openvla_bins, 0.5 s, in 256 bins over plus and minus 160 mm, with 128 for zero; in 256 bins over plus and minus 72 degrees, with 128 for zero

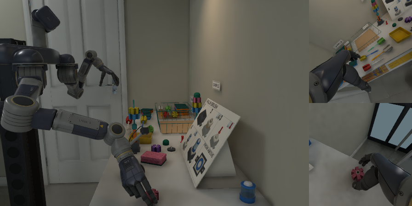R -14 299 725, 47 85 23, 17 17 -97, 66, tips 15 6 125, 24 87 125, 6 87 125, -10 40 66, -22 39 59. L -322 -130 1551, 2 99 17, -100 2 -3, 96, tips 15 12 123, 21 -106 124, 4 -106 125, -13 -107 122, -28 -104 102. Base. Camera 1204, -2 -98 -17

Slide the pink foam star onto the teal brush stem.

130 131 129 128 128 128 162 128 131 128 128 125 128 128 124 128 128 128 128 128 128 128 128 128 128 128 128 128 255 128 128 128 128 128 128 128 128 128 128 128 128 128 128 128 128 128 128
